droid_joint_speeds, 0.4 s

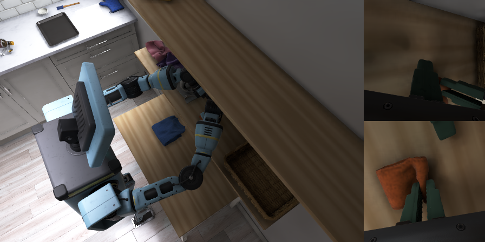R joints 103 19 -76 62 87 -85 -39, 618 -98 1185, 27 24 -93, 96 -16 23, 8. L joints 94 4 -57 45 85 -67 23, 667 -32 1200, 34 -66 -67, -30 -75 59, 0. Torso joints 517. Base. Camera 158 -553 2236, 26 43 -87, 85 -53 -1

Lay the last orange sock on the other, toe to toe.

[0.02, -0.03, 0.01, -0.08, 0.00, -0.01, -0.04, 0.80, 0.04, 0.16, -0.04, 0.25, -0.03, -0.19, -0.05, 1.00, 0.000, 0.000, 0.000, 0.000]
